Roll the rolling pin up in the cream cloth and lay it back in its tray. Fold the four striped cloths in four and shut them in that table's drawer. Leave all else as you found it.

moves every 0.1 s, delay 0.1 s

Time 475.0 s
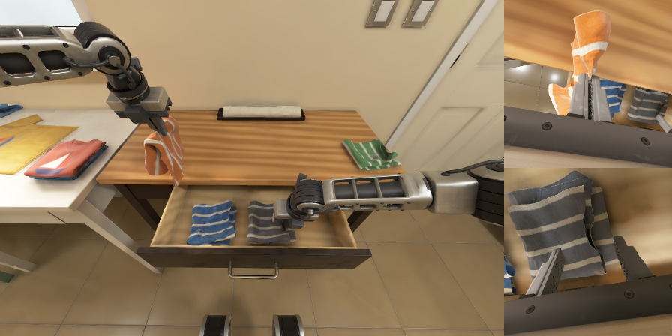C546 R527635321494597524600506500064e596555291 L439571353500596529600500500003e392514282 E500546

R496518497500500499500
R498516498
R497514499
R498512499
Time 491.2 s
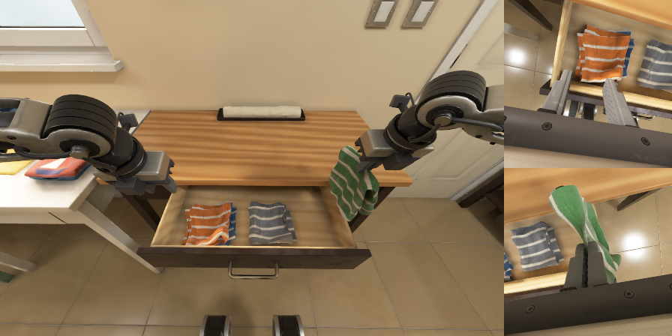C546 R567583326500595531600500500003e623529264 L444582314501596529600499499041e379522267 E500546

R490523492 L467490497
R491522494 L470490497
R493517495 L476492498
R495512496 L482495498
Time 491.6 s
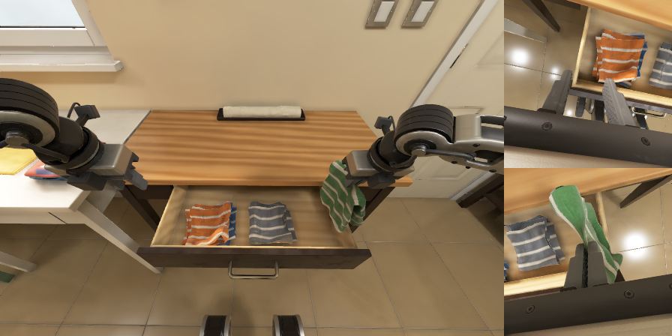C546 R564592324500595531600500500003e623532266 L432578313501596529600499499041e374524255 E500546

R498507497 L490497499
hold
R500500500
hold
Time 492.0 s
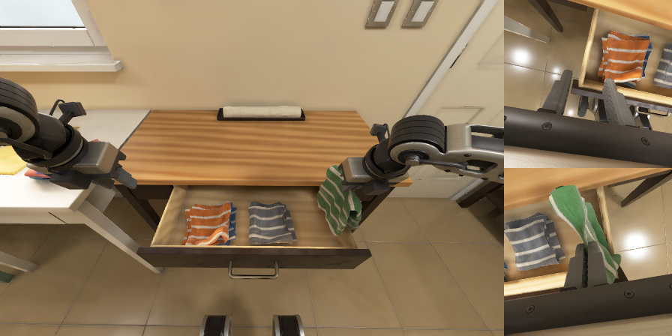C546 R563594323500595531600500500003e622533266 L429577312501596529600499500041e372526251 E500546

hold
hold
L500500500
hold
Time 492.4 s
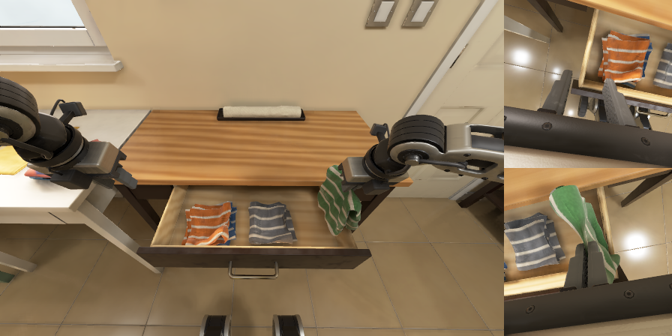C546 R563594323500595531600500500003e622533266 L429577312501596529600499500041e372525251 E500546

hold
hold
hold
hold
